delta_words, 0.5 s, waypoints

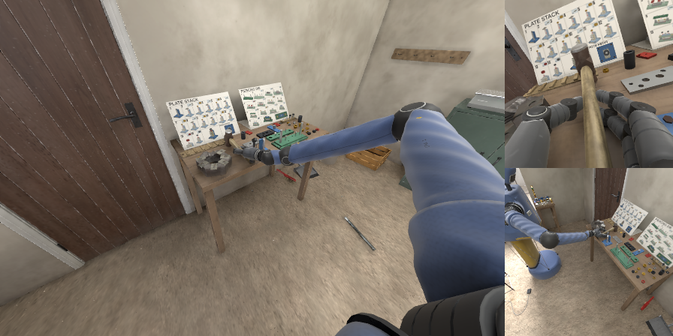R -81 543 861, -61 30 73, 78 36 51, 12, tips 0 -17 175, 15 20 177, -15 14 177. Base. Head -14 38. Camera 1380, 0 62 78, 100 0 0

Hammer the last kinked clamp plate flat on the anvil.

R left 4 up 91 near 5 ccw 1 close 12t500521490i500481494m500486494 B500500500
